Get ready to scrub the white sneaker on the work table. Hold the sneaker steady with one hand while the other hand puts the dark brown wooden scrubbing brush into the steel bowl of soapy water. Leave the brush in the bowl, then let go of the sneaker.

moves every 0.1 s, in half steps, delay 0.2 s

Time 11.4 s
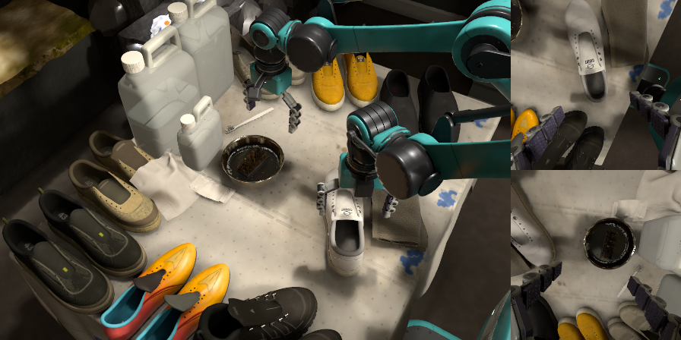C551 R502714466500600500422500563116e588620411 L544714397500600500600500494115e584590326

hold
hold
hold
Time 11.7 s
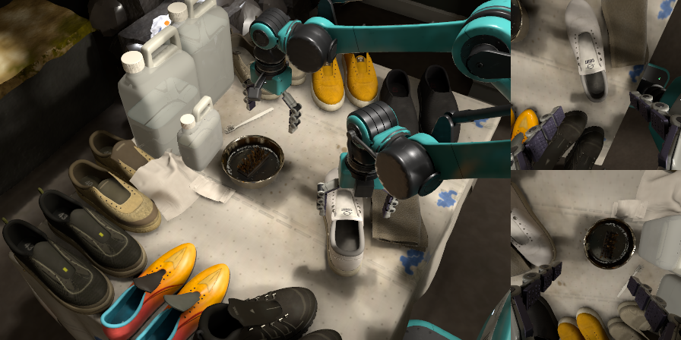C551 R502714466500600500422500563116e588620411 L544714397500600500600500494115e584590326

done
